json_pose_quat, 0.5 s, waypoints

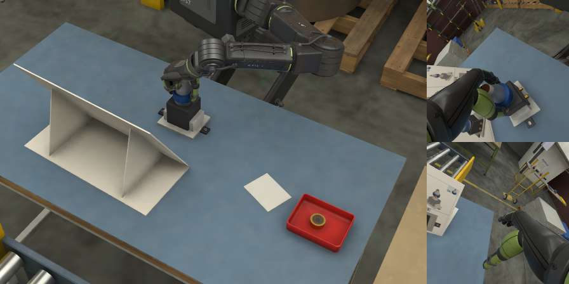R 581 -178 1192, 0 0 -100, 100 0 0, 96, tips 15 -12 123, 21 106 124, 4 106 125, -13 107 122, -28 104 102. L 393 242 976, 0 0 -100, -15 99 0, 51, tips 15 -14 124, 24 -80 125, 6 -79 125, -10 -43 56, -22 -42 51. Base. Camera 1202 1122 2069, -50 -46 -73, -70 71 2
{"right": {"position": [0.581, -0.178, 1.192], "rotation": [0.000, -0.708, -0.707, 0.001], "gripper": 0.096, "thumb": [0.015, -0.012, 0.123], "index": [0.021, 0.106, 0.124], "middle": [0.004, 0.106, 0.125], "ring": [-0.013, 0.107, 0.122], "little": [-0.028, 0.104, 0.102]}, "left": {"position": [0.393, 0.242, 0.976], "rotation": [0.001, -0.074, 0.997, 0.000], "gripper": 0.051, "thumb": [0.015, -0.014, 0.124], "index": [0.024, -0.080, 0.125], "middle": [0.006, -0.079, 0.125], "ring": [-0.010, -0.043, 0.056], "little": [-0.022, -0.042, 0.051]}, "base": [0.000, 0.000, 0.000]}

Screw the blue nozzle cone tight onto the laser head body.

{"right": {"rotation": [0.001, -0.708, -0.707, 0.000]}, "left": {"position": [0.391, 0.239, 0.976], "rotation": [0.003, 0.445, 0.895, -0.003], "gripper": 0.035, "thumb": [0.014, -0.028, 0.123], "index": [0.023, -0.071, 0.124], "middle": [0.006, -0.074, 0.124], "little": [-0.021, -0.042, 0.051]}}
